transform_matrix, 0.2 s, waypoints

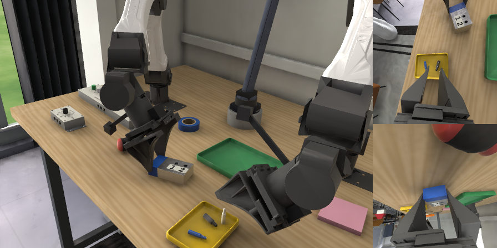R 350 -20 21, -15 55 -82, -97 -26 0, 50. L 392 206 81, 25 -60 -76, -92 9 -37, 26. Camera 783 451 445, -67 -58 -46, -66 75 2
right matrix: 0.210 -0.966 -0.150 0.350 -0.794 -0.258 0.550 -0.020 -0.571 0.004 -0.821 0.021; gripper: 0.050
left matrix: -0.290 -0.925 0.245 0.392 -0.793 0.089 -0.603 0.206 0.536 -0.370 -0.759 0.081; gripper: 0.026

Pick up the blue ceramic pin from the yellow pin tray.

right matrix: 0.209 -0.966 -0.151 0.350 -0.793 -0.258 0.551 -0.020 -0.572 0.005 -0.820 0.021; gripper: 0.045
left matrix: -0.588 -0.767 0.257 0.394 -0.718 0.349 -0.602 0.210 0.372 -0.539 -0.756 0.081
